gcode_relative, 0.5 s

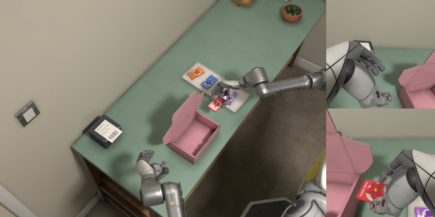R 627 -182 115, 3 63 -78, 99 -9 -3, 28, tips 13 19 134, 16 80 136, 7 47 72, -11 44 64. L 642 270 218, 0 -74 -67, -100 -1 0, 48, tips 13 -19 134, 25 -83 135, 6 -83 135, -11 -84 131. Base. Camera 228 713 1500, 35 -43 -83, -79 -61 -3

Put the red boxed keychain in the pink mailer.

T1 G91 G1 X-18.7 Y116.0 Z4.4 A0.0 B0.1 C3.3 S13.0
T1 M100 (middle) 0.0 1.0 -2.8
T1 M100 (ring) -0.1 1.6 -2.7
T2 G91 G1 X0.0 Y0.3 Z-0.1 A0.0 B0.0 C0.0 S47.8
